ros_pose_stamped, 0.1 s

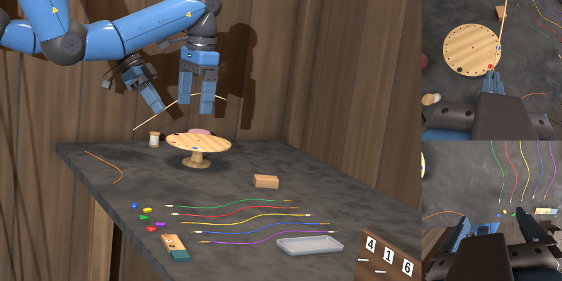R 550 -235 231, 0 0 -100, 0 -100 0, 94. L 611 68 152, 44 -50 -75, -75 -66 0, 2. Camera -210 -1586 533, 50 83 -24, 87 -49 11
right_pose: {position: {x: 0.5498, y: -0.2350, z: 0.2313}, orientation: {x: 1.000, y: 0.000, z: 0.000, w: 0.000}}
right_gripper: {position: 0.0940}
left_pose: {position: {x: 0.6114, y: 0.0677, z: 0.1520}, orientation: {x: 0.853, y: -0.384, z: 0.322, w: 0.147}}
left_gripper: {position: 0.0017}

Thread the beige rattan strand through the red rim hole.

right_pose: {position: {x: 0.5499, y: -0.2351, z: 0.2312}, orientation: {x: 1.000, y: 0.000, z: 0.000, w: 0.000}}
left_pose: {position: {x: 0.6310, y: 0.0508, z: 0.1575}, orientation: {x: 0.851, y: -0.351, z: 0.360, w: 0.149}}
left_gripper: {position: 0.0000}
